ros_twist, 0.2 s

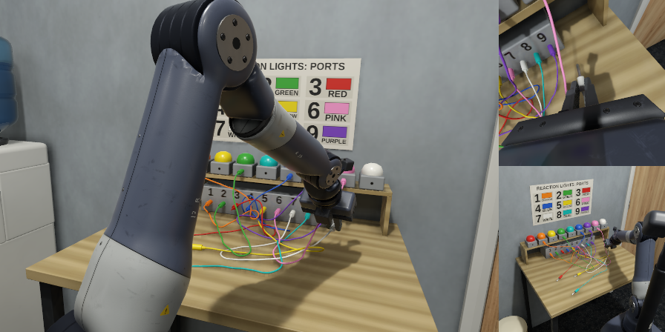R 595 -208 891, 66 -16 -74, -24 -97 0, 13. Base. Camera -175 -219 1175, 94 28 -20, 29 -96 3

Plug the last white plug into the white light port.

twist: {linear: {x: 0.086, y: -0.132, z: 0.139}, angular: {x: -0.01, y: 0.00, z: 0.60}}
gripper: {position: 0.000}
cmd_vel: {linear: {x: 0.000, y: 0.000}, angular: {z: 0.00}}
